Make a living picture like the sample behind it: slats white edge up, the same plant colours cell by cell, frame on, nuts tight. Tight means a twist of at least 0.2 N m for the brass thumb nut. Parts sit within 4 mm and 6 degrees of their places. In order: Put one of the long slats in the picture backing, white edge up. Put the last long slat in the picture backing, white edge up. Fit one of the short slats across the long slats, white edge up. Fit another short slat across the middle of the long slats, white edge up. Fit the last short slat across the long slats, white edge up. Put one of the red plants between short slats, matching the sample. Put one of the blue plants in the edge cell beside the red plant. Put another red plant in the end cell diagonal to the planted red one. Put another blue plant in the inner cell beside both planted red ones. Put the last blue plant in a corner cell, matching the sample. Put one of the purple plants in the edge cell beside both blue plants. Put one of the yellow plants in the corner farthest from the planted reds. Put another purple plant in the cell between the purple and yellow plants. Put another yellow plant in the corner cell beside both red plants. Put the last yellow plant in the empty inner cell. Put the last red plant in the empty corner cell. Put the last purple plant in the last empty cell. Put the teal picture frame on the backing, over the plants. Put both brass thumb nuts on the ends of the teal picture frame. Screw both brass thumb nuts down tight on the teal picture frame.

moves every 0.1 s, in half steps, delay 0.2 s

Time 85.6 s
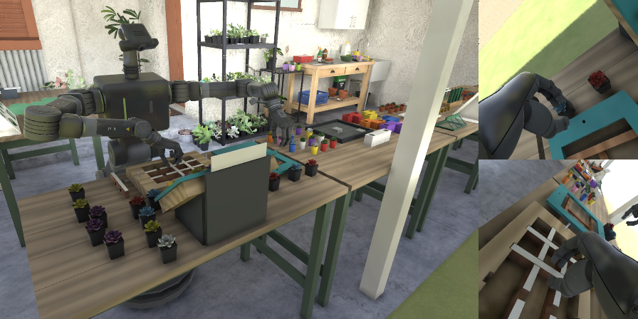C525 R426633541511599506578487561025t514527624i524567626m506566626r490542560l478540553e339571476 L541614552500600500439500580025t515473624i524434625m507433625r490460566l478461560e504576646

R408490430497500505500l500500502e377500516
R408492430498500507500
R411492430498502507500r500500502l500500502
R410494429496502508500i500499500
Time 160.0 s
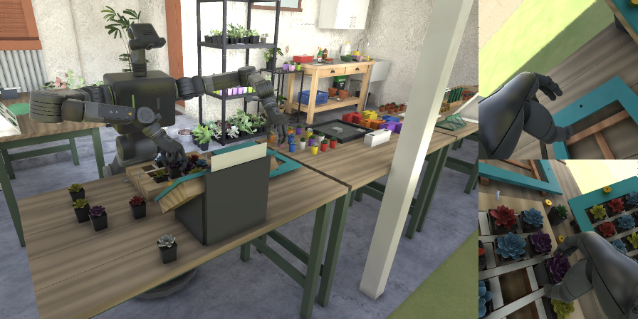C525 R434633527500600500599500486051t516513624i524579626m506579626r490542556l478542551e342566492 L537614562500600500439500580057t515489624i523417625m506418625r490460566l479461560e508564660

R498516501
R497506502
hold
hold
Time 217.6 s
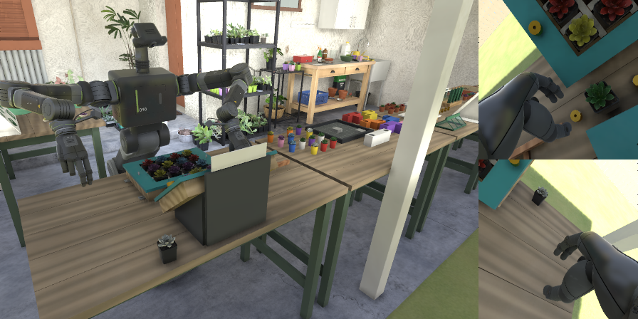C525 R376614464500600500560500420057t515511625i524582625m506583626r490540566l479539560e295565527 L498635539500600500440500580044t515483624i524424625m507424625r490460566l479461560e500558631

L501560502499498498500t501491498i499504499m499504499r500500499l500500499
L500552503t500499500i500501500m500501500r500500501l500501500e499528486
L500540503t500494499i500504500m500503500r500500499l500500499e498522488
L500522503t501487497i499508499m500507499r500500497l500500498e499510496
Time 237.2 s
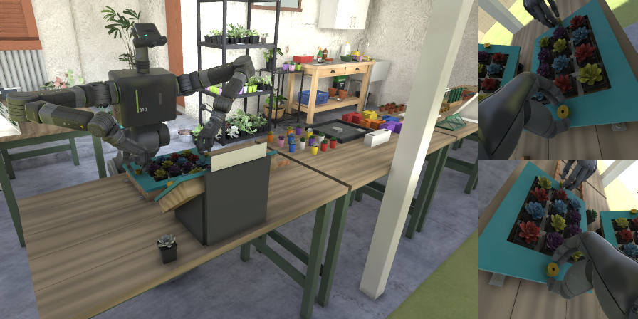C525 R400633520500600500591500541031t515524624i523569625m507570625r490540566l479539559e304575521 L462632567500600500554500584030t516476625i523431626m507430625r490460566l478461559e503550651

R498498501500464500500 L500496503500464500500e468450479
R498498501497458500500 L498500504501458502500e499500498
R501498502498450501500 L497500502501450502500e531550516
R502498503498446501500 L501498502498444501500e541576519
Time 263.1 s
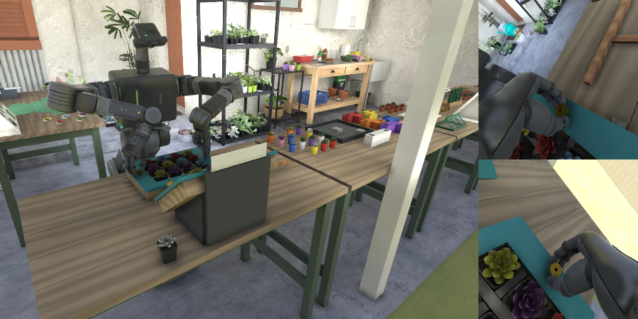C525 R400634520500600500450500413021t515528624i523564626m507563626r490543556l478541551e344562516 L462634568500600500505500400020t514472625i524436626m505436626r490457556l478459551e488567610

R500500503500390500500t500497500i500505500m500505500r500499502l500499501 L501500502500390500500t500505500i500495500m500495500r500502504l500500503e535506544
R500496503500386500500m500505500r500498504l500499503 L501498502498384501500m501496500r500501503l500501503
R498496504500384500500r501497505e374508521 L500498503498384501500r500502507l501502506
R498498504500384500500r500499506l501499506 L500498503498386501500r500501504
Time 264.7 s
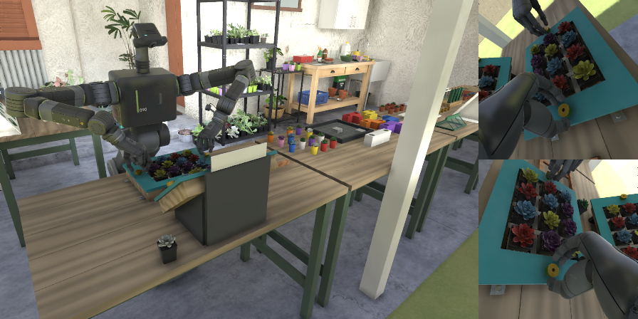C525 R400633520500600500596500526030t515525624i523569625m507569625r490540566l479539560e301570523 L463633568500600500566500575030t515476625i524431626m506431626r490460566l478461559e505556651

R498500501500464500500e520522489 L498498501500466500500e464424475
R500498503500464500500 L500498503500464500500e458420472
R498498501500466500500 L500498503500464500500e464444475
R498498501500464500500 L498500504503462500500e488482492
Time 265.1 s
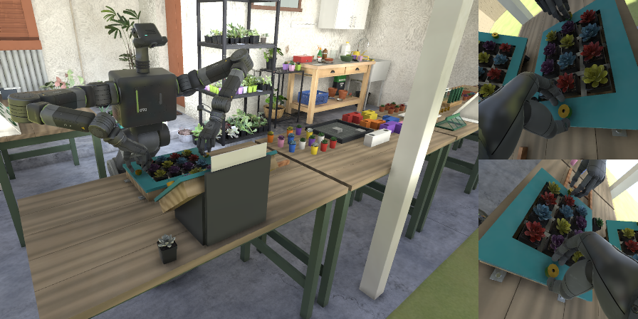C525 R400633520501600500585500552030t515525624i523569625m507569625r490540566l479539560e305575521 L462633567500600500544500590030t515476625i524431626m506431626r490460566l478460559e500544650

R501498502500456500500 L497498502501456502500e520532512
R502498503498448501500 L501498502500448500500e540566524
R502498503498444501500 L503498500497442500500e539576517
R500498503498438501500 L503496500497436500500e528570500
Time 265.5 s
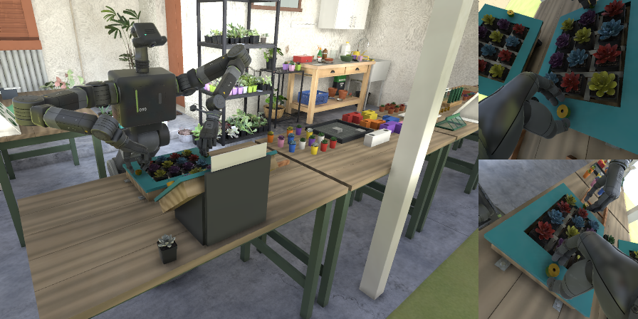C525 R400633520501600500564500577030t515525624i523569625m507569625r490540566l479539560e313577518 L462633568500600501512499599030t515476625i524431626m506431626r490460566l478460559e500543649

R498498501500420500500 L500496500499418498500e515554468
R498498501498402501500 L500498500500400500500
R500498503500390500500e598488488 L500496500500390500500e473500402
R500502503498386501500 L498500501500386500500
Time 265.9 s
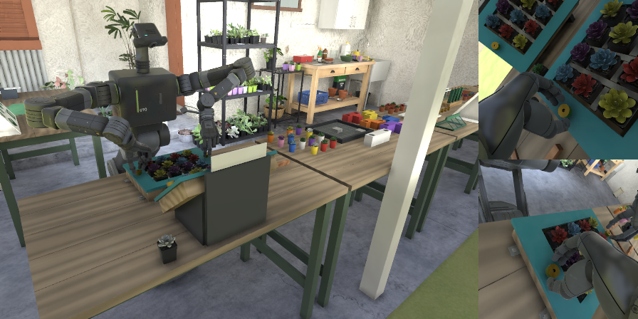C525 R400633520501600500515500599030t515525624i523569625m507569625r490540566l479539560e326577515 L462632567500600500459500591030t515476625i524431626m506431626r490460566l478460559e503554644

R500498500498384501500e588486498 L498498501502384499500e449494388
R501496502498384501500e581466505 L498500504502382499500e445498396
R500496503498382501500e573444511 L498498504502382499500e442496411
R500498503498390501500e558434515 L498500504502390499500
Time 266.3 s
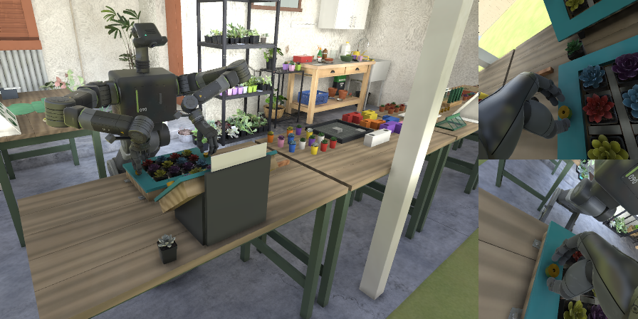C525 R400633520501600500440500580030t515525624i523569625m507569625r490540566l479539560e344574514 L463633567499600499406500534030t515476625i524431626m506431626r490460566l478460559e494553623

R500508503498428501500 L498510504502428499500
R500518503 L500520503500470500500
R498516501 L501516502500494500500
R498506501500500500500 L498506501
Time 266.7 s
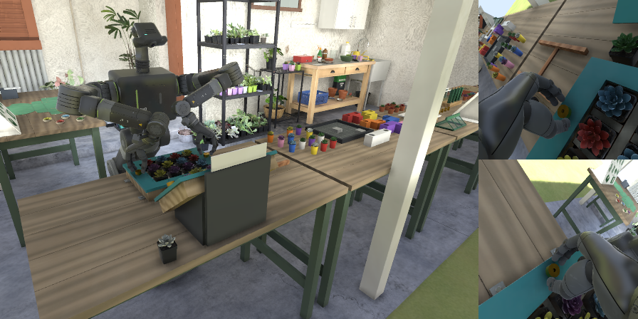C525 R400634521500600500408500539030t515525624i523569625m507569625r490540566l479539560e352565516 L462634568500600500401500483030t515476625i524431626m506431626r490460566l478460559e488555614

hold
hold
hold
Rt500504500i500495500m500496500 Lt500493500i500506500m500506500
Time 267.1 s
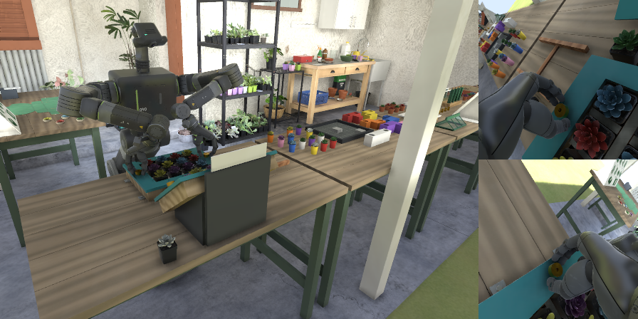C525 R400636521500600500408500538030t515525624i523569625m507569625r490540566l479539560e352567516 L462636568500600500402500482030t515476625i524431626m506431626r490460566l478460559e488556613

R501498502500502500500 L501498502
Rt500504500i500495500m500496500 Lt500493499i500506499m500506499
R500498503t500504500i500495500m500496500 Lt500499499i500506499m500506499
Rt500501500i500494500m500496500 Li500502500m500506500
Rt500499500i500499500m500495500 Lt501494499m500501500
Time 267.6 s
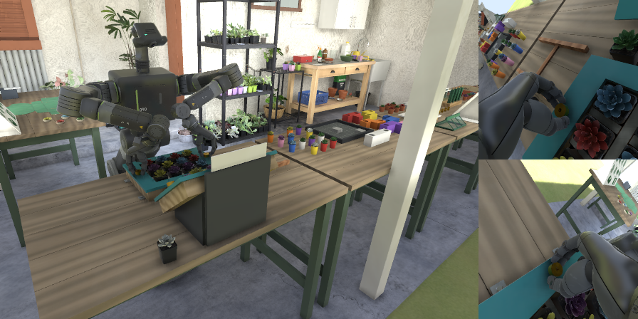C525 R400636520500600500408500539022t515528624i523564626m507565625r490540566l479539560e352567516 L462636568500600500402500482020t515472625i524437625m506436625r490460566l478460559e488556613

Rt501506498i500497498m499498499r500500499 Lt501486497i499503499m500502498r500500498l501500499
R501498502500506500500t501513497i499494498m499496498r500500497l500500498 L498498501501508502500t502481495i499506498m500505497r500500497l501500497
R501498502500544500500t501516496i499493498m499495498l501500497e489498499 L501498502501544502500t501485496i499505498m500505497
R500498503500586500500t501512497i499495498m500496498r500500497 L502498503500586500500t501486496i499507498m500506498r500500497e527480547
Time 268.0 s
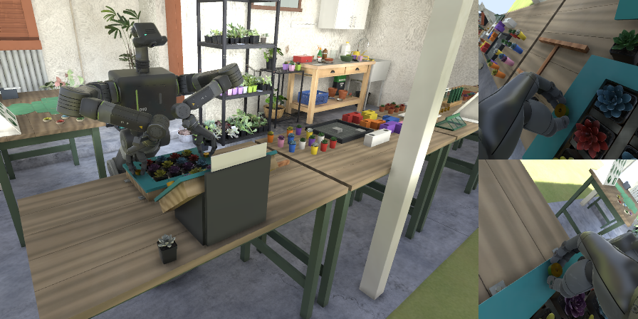C525 R400636520500600500408500540019t515529624i524562625m506563625r490540565l479539559e352567516 L462636568500600500401500484018t515470625i524437626m506438625r490460564l479460558e488556613

R500498503500612500500i499493498r500500497l501501497 L502498503497610500500t501485496r500500497l501500498
R500498503502616499500t502512497m500495498r500500497e433514492 L501498502497618500500t501482495i499507498m499506498l501500498e544484587
R500496503502616499500t503514496i498492498r500500497l500500498 L501498502500618500500t501481494i498508497m499507497r500500497l500500498
R500496503500616500500t503516495m500494497r500500497l500500498e409502501 L500498503500618500500t501480494l500500498e545496607
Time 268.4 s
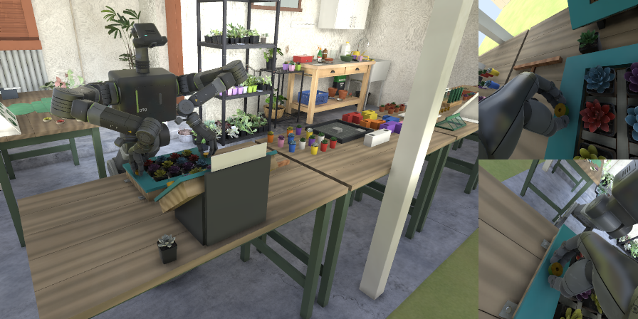C525 R400636520500600500454500589017t514530624i524562625m506563625r490540561l479540555e343569514 L462636567500600500412500548017t515471625i524438625m506438625r490460561l479460555e495553625

R500498503500616500500i498491497l500500498 L501498504500618500500r500499497l500500498
R500496503500614500500t503517495m500494498r500501497l500501498e400494513 L501498504498616501500t501481494l500499498e526496597
R500496503500596497500l500501498 L502498503498598501500
R500496503500578497500 L501498502498580501500
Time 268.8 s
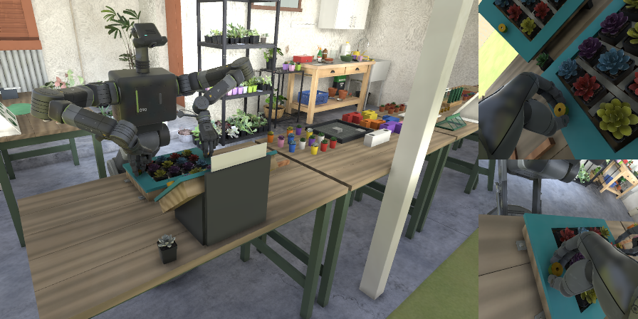C525 R400636520500600500532500595017t514530624i524562625m506562624r490540558l479540553e324569515 L462636568500600501475499597017t516469625i524437625m506438625r490459558l479460553e503552645

R500496503500568500500e444494517 L500498503498570501500t499483495i499510497r499499499l500499499e478448502
R500496503500560500500r499501499l500501499 L500498503498562501500
R500496503500550500500 L501496502497548500500e479460486
R500496503499540498500 L502498499497538500500m500509496r500498499e509518505
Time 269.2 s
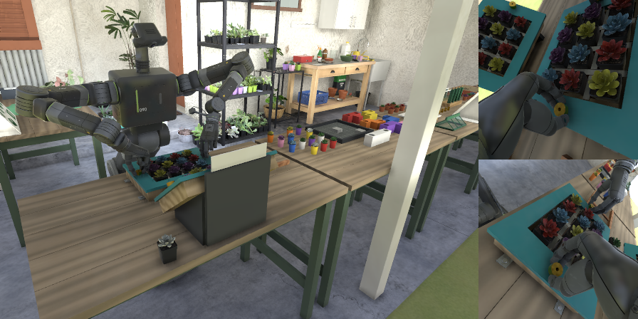C525 R400636521500600500574500567017t514530624i524562625m506562625r490541557l479541551e312568519 L462636568500600501526499597016t516469624i524437625m505438625r490459557l478459551e499543648

R500496503500536500500t503516495r500502499 L501498502500538500500
R501496502500536500500t503513496i498492497 L501498502500538500500e536576525
R501498502500538500500t504514496 L501498502500538500500t499482494m501507497e533580525
R498496501500542500500t503511497i498494498m500496498e483480511 L501496502500542500500e527582517
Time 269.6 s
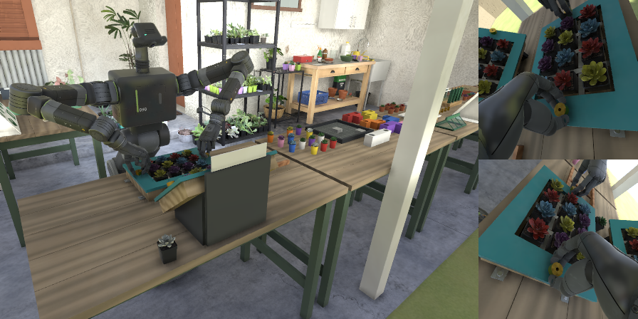C525 R400636521500600500589500545017t514530624i524562625m506562625r490543556l478542551e307567521 L462636568500600500550500587016t516470625i524438625m505438625r490457556l478459551e503550650

R498496501500550500500 L501496502500552500500e521588504
R498498501498558501500t502512497i499493498 L501496502498560501500e514582492
R500498503500562500500t502513497i499491498m500495498e487486510 L500498503498564501500e507574479
R498498504500564500500e484510505 L500498503499564498500
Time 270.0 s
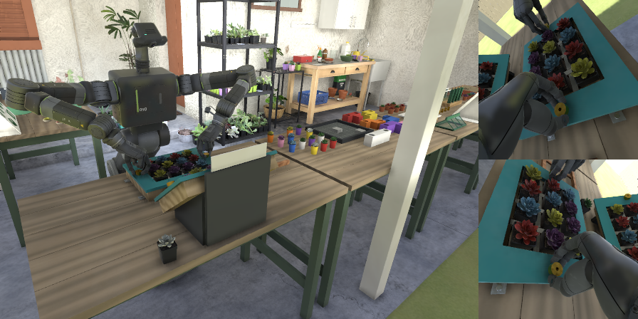C525 R400636520500600500599500513017t515530624i524563625m506563625r490543555l478542551e303562523 L462636568500600500576500565016t516469625i525438625m507438625r490457556l478459551e507567651

R500498503500564500500t503513496m500494498e489532499 L498498501499564498500
R500498503500566500500t504515495i498491497e495536494 L498496501500566500500
R500498503500572500500t504516495m500493497e505540491 L500496503500570500500e491512463
R498498501500584500500 L501498502500582500500
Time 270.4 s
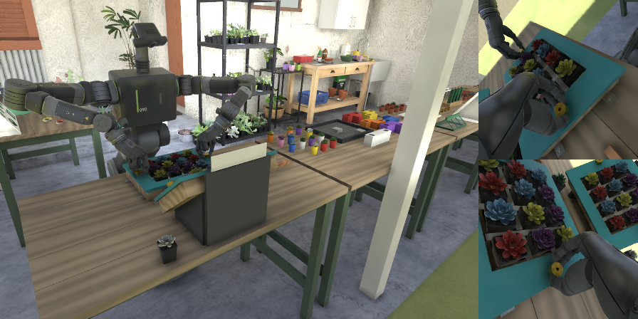C525 R400636521500600500595500470017t514530624i524562626m506563625r490543555l478542551e301566523 L462636568500600500597500526016t515469624i525438625m507437625r490457556l478459551e506574644

R498496501500596500500 L500498503500594500500
R500498503500606500500 L498498501502606499500e461504406
R501498502500614500500 L500498503499612498500e455490405
R501496502500618500500 L500496503500616497500e451482413
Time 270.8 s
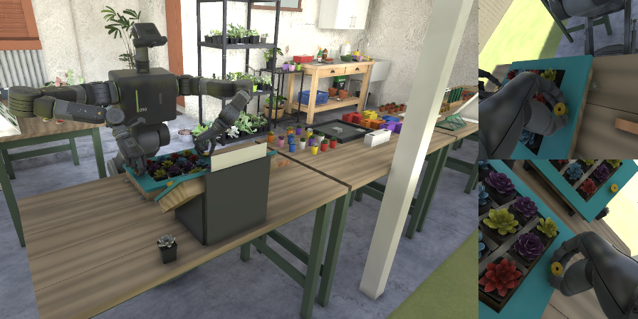C525 R400636521500600500567500425017t515531624i524562626m506563625r490543555l478542551e306569521 L462636568499600500596501474017t514469624i525438625m507437625r490457556l478459551e503577633

R498496501501618502500 L500496503500618500500
R500498503500618503500e621500488 L500496503502618499500e452472433
R500498503500614503500e612472500 L500496503500614497500e456460448
R500496503500580503500e576464506 L500496503500580497500
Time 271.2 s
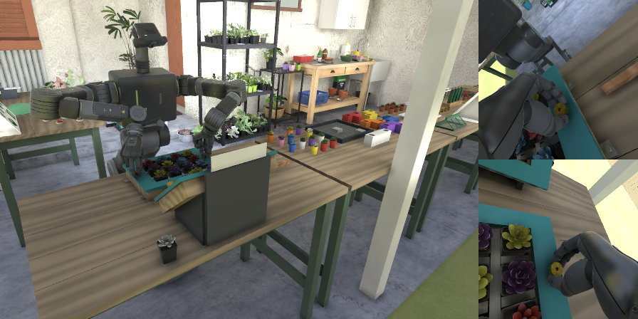C525 R400636520501600501493501400017t515530624i524562626m506562625r490543555l478542551e328569515 L462636567499600500547500412017t514469624i525438625m507437625r490457556l478459551e494575617

R500496503500538503500
Rt503514496m500494498
Lt502483495m499509497
hold
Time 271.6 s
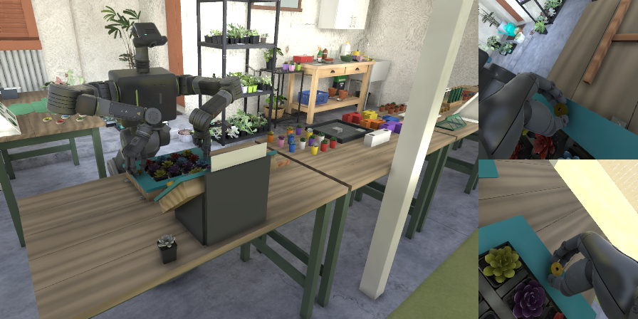C525 R400636521500600500449500414017t515530624i524562626m506562625r490543555l478542551e344565515 L462636567500600500504500400017t514469624i525438625m507437625r490457556l478459551e488570610

Rt502508498i498495498m500497499 Lt501489497i498506498m500506498
R498494501t500501500i500499500m500499500 L501494504t500498500i500501500m501501500
R498490501t500499500i500501500m500501500 L501490504t500501500i500499500m501499500
R500480503t500499500i500501500m500502500e498480504 L500480503t500501500i500498500m500498500e498482501
R500478503500484500500t500499500i500502500m500502500e492462506 L500478503500484500500t500501499i500497500m500498499e497470502
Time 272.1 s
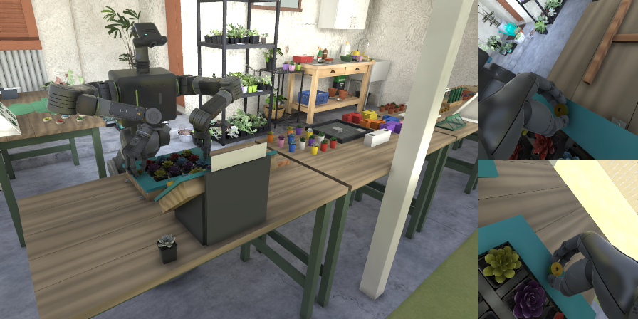C525 R400636520500600500449500414018t515529624i524563626m506563625r490543555l478542551e344565515 L462636568500600500504500400018t514470625i524438625m506437626r490457556l478459551e488570610

R500484503500444500500t500498500i500503500m500503500e461462506 L500486503500444500500t500501499i500497500m500497499e508480514
R498494501500406500500t500497500i500506500m500504500r500498502l500499502e422488501 L501496502498406501500t500505500i500495500m500495500r500502502l500501501e527498534
R500498503500386500500t500497500r500499504l500499503 L501498502498386501500t501504500r500501504l501503503
R500498503499384498500i499503500r500498507l501498506 L500498503500384500500i499497500m500498500r500502507l501502505
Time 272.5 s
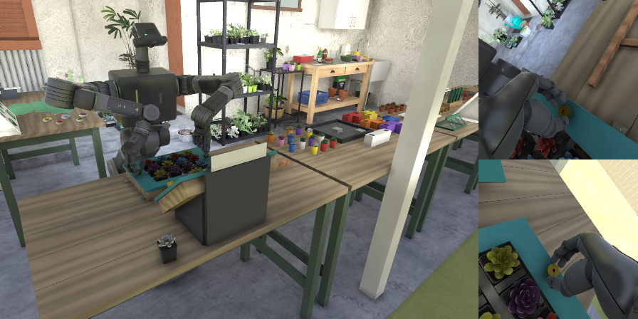C525 R400633520500600500471500404024t515527625i524566626m506566625r490543556l478542551e337559516 L462633568500600500528500404023t514473624i525434625m507434625r490457556l478459551e490566613

R500496503499384498500m500501500r500499506l500500504e371518521 L500498503500384500500l500501503
R500496503500388500500r500499503l500500502 L498498501500388500500r500500504l500500502
R498496501499394498500r500500502l500500502 L500496503498394501500r500500502l500500502
R498500501502402499500r500500502 L500500503498404501500r500500502e534496581
